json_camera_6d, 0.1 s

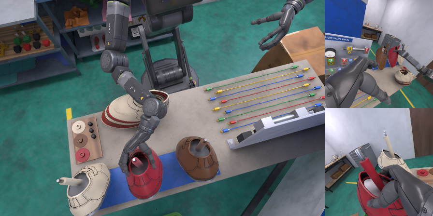R -81 217 702, 22 97 10, -96 23 -12, 77, tips 19 -2 124, 22 88 125, 5 92 126, -12 94 121, -28 90 108. L 377 -295 777, -83 30 47, -7 -89 45, 96, tips 16 12 123, 21 -102 125, 3 -106 126, -13 -107 122, -27 -102 104. Base. Camera 993, -2 -38 -92
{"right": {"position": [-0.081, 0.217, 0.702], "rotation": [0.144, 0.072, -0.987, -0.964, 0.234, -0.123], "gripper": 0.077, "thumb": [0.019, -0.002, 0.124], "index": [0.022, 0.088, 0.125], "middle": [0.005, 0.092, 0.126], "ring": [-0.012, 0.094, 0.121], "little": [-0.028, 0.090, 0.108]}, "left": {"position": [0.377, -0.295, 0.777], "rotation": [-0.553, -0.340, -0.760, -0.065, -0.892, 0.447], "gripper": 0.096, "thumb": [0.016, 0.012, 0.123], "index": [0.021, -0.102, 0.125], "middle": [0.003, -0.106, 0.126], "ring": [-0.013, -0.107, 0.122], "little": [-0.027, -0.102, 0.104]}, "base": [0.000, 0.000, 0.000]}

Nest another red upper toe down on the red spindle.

{"right": {"position": [-0.079, 0.224, 0.716], "rotation": [0.136, 0.082, -0.987, -0.964, 0.240, -0.113], "gripper": 0.064, "thumb": [0.015, 0.015, 0.124], "index": [0.022, 0.080, 0.125], "middle": [0.004, 0.084, 0.126], "ring": [-0.012, 0.091, 0.121], "little": [-0.027, 0.088, 0.109]}, "left": {"position": [0.377, -0.294, 0.776], "rotation": [-0.554, -0.339, -0.761, -0.065, -0.893, 0.445], "gripper": 0.096, "thumb": [0.015, 0.012, 0.123], "index": [0.021, -0.105, 0.125], "middle": [0.003, -0.106, 0.126], "ring": [-0.013, -0.106, 0.122], "little": [-0.028, -0.104, 0.102]}, "base": [0.000, 0.000, 0.000]}
